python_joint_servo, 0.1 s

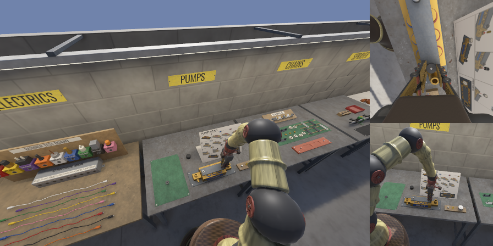R joints 9 29 39 85 0 27 -111, 583 -87 106, -1 0 -100, 98 20 -1, 26. Torso joints 415. Base. Camera 62 196 1058, 72 5 -69, 7 -100 0
arm.servo_j([0.158, 0.500, 0.683, 1.484, -0.001, 0.475, -1.932])
arm.gripper.move(0.026)
torso.move(0.415)
base.move(0.000, 0.000, 0.000)

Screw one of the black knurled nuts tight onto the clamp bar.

arm.servo_j([0.159, 0.502, 0.684, 1.482, 0.004, 0.476, -1.456])
arm.gripper.move(0.000)
